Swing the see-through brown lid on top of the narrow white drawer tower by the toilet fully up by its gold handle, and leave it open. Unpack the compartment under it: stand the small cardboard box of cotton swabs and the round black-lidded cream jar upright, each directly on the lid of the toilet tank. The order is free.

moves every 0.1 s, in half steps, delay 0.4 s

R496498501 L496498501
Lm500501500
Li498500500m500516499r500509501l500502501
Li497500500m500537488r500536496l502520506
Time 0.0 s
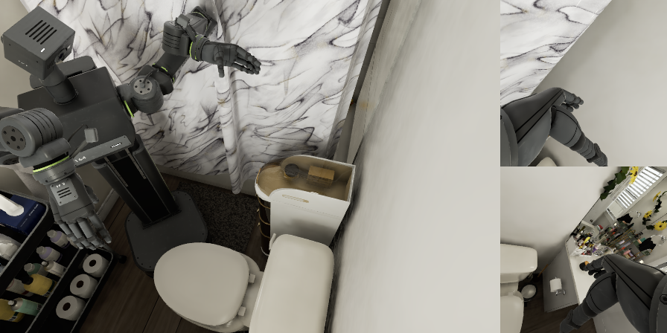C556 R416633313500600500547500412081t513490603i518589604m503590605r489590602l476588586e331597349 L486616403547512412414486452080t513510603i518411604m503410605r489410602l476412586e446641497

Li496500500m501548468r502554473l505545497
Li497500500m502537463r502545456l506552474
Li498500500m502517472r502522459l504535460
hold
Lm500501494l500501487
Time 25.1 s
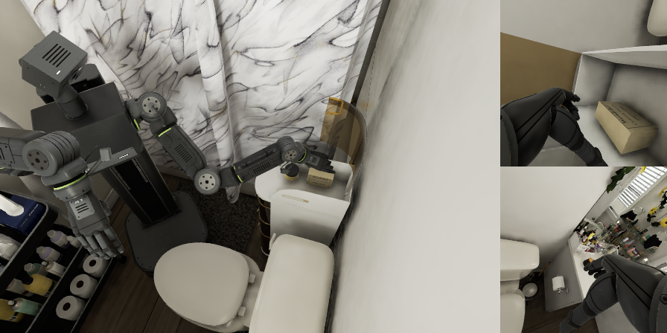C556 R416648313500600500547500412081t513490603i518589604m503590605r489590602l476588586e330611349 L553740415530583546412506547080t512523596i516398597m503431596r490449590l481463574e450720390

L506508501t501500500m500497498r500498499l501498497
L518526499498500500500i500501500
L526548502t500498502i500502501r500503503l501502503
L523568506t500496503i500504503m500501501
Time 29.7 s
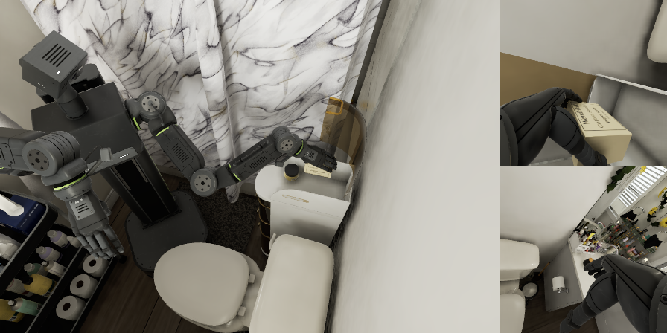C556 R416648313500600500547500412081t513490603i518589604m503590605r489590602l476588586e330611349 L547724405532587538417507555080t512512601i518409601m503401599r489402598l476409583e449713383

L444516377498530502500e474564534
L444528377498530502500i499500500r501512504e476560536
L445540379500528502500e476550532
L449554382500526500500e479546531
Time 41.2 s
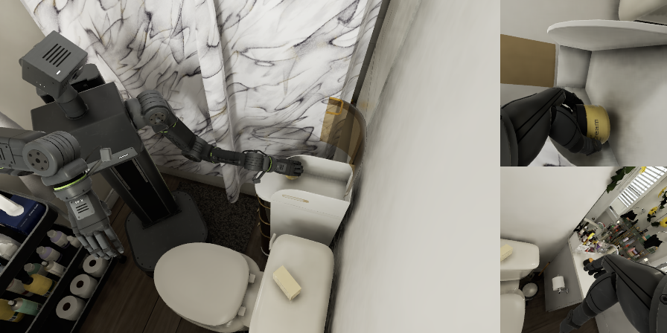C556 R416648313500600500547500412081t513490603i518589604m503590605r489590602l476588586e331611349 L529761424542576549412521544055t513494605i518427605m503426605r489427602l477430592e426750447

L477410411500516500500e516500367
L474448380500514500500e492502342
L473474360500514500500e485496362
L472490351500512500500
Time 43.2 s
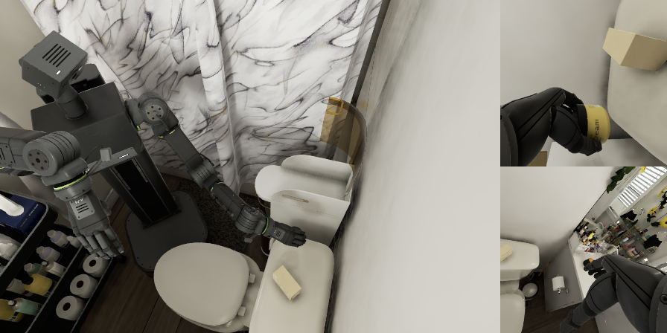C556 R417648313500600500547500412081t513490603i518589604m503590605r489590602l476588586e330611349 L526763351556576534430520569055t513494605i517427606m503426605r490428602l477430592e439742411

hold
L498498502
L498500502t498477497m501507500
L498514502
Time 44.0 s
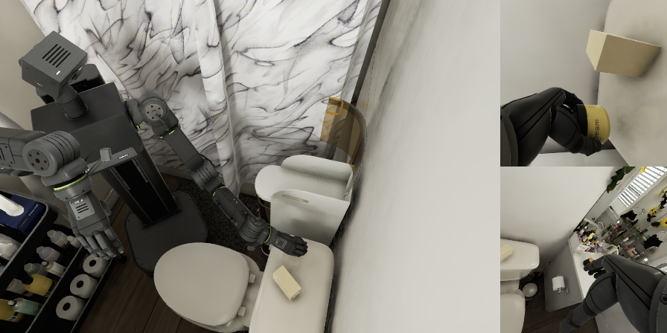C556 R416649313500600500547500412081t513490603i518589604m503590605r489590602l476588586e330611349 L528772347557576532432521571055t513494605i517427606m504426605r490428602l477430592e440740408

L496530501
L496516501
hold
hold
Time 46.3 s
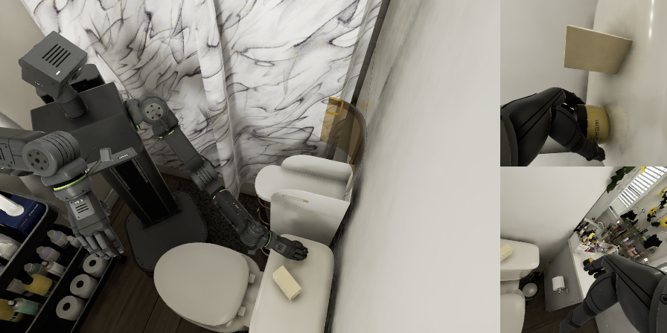C556 R416648313500600500547500412081t513490603i518589604m503590605r489590602l476588586e330611349 L528782347557576532432521571073t512504605i518419605m504418605r489417602l477420590e440739407

L439390510l500498499e488518533
L419394521t500503500i500498500m500497500r500497500l500497499e482524544
L412408528i500499500
L418426527
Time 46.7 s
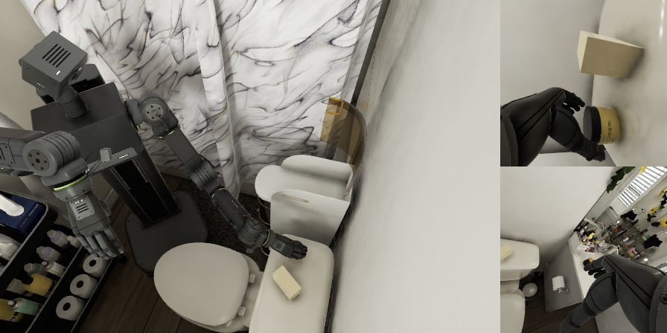C556 R416649313500600500547500412081t513490603i518589604m503590605r489590602l476588586e330611349 L526775346557576531433521571074t512504605i518417605m504418605r489417602l477417589e439740408

L442450519r500499500
hold
L485488506
hold
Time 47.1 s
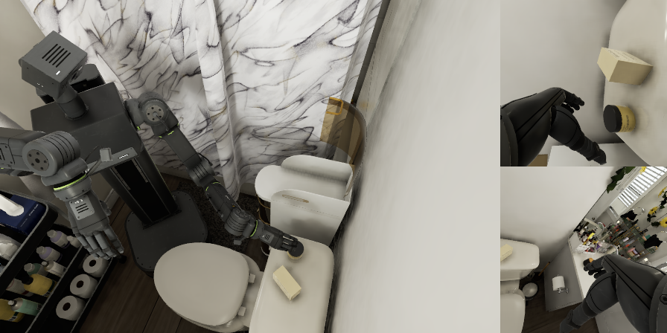C556 R416648313500600500547500412081t513490603i518589604m503590605r489590602l476588586e330611349 L515759349557576531433521571080t512507604i518414605m504414605r489414602l477415587e436744414

hold
hold
hold
hold
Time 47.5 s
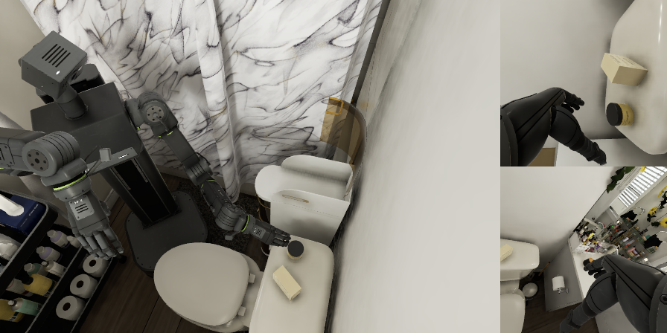C556 R416649313500600500547500412081t513490603i518589604m503590605r489590602l476588586e331611349 L509755350557576531433521571080t512507604i518414605m504414605r489413602l476415587e433746416

hold
hold
hold
hold
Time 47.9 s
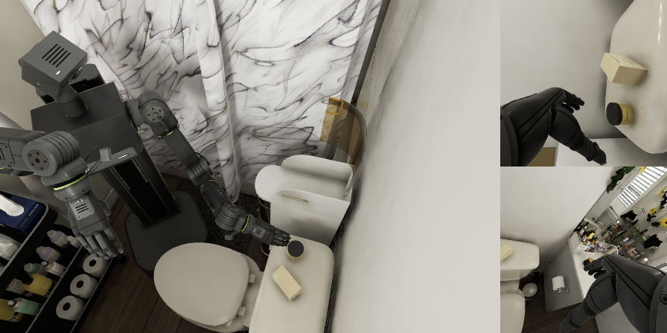C556 R416648313500600500547500412081t513490603i518589604m503590605r489590602l476588586e331611349 L509755350557576532433521571080t512507604i518414605m504414605r489413602l476415587e433746416

hold
hold
hold
hold
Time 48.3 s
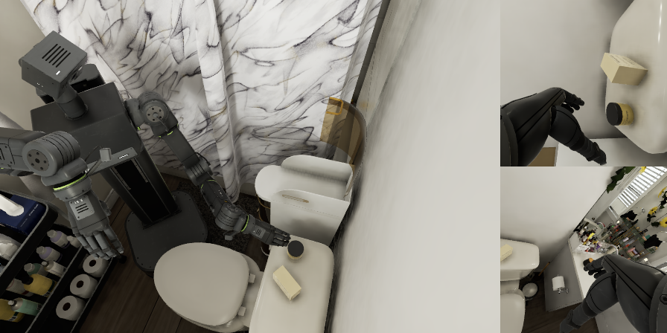C556 R416648313500600500547500412081t513490603i518589604m503590605r489590602l476588586e331611349 L509755350557576532433521571080t512507604i518414605m504414605r489413602l476415587e433746416

done
